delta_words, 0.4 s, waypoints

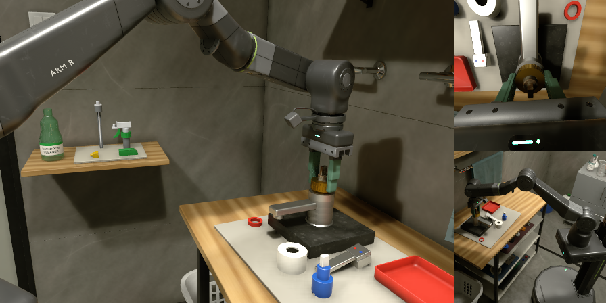R 213 277 768, 0 100 0, -45 0 89, 48. Camera 410, 0 26 96, 100 -1 0

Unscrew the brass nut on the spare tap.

R right 0 cw 1 open 15
